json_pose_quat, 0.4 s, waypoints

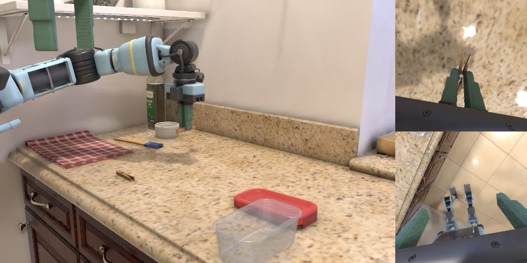R 424 -106 349, 0 0 -100, 0 -100 0, 110. L 514 516 109, 1 -1 -100, 75 -66 1, 11. Camera 591 -547 347, -4 97 -23, 100 4 0
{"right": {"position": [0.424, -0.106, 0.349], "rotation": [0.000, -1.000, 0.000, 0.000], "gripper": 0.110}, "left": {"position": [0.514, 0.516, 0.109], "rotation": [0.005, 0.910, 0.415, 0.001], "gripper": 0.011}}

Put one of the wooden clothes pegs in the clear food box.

{"left": {"position": [0.548, 0.355, 0.127], "rotation": [-0.010, 0.911, 0.411, 0.032], "gripper": 0.001}}
